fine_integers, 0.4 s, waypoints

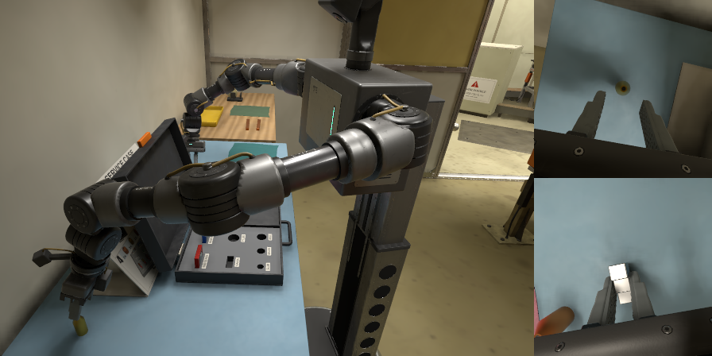R 495 -545 40, 7 34 -94, 98 -20 0, 18. L 738 217 96, 33 -7 -94, -22 -98 0, 44. Base. Camera 458 786 697, -20 -86 -47, -98 21 3
49530,-54541,3994,-22390,-18301,-3955,1758,73764,21676,9649,30383,-3399,5377,4447,0,0,0

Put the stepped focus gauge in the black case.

48924,-56762,11213,-22390,-18305,-3955,47,73752,21684,9671,30383,-3399,5377,4447,7,0,2
